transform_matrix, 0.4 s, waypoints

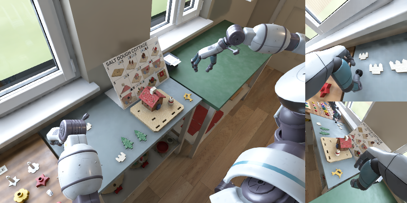R 611 -350 202, 1 0 -100, 76 64 1, 45, tips 21 25 153, 30 91 155, 6 91 154. L 829 457 28, 1 0 -100, -87 -49 0, 22, tips 24 -29 133, 25 -87 136, 9 -55 93. Base. Camera 226 533 926, 42 -50 -75, -72 -69 6
right matrix: -0.644 0.765 0.007 0.611 0.765 0.644 0.005 -0.350 -0.001 0.009 -1.000 0.202; gripper: 0.045; thumb: 0.021 0.025 0.153; index: 0.030 0.091 0.155; middle: 0.006 0.091 0.154
left matrix: 0.493 -0.870 0.005 0.829 -0.870 -0.493 -0.003 0.457 0.005 -0.004 -1.000 0.028; gripper: 0.022; thumb: 0.024 -0.029 0.133; index: 0.025 -0.087 0.136; middle: 0.009 -0.055 0.093
base: 0.000 0.000 0.000

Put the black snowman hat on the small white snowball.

right gripper: 0.046; index: 0.030 0.090 0.155; middle: 0.006 0.090 0.154
left matrix: 0.493 -0.870 -0.002 0.829 -0.870 -0.493 -0.003 0.455 0.002 0.003 -1.000 -0.003; middle: 0.009 -0.054 0.092
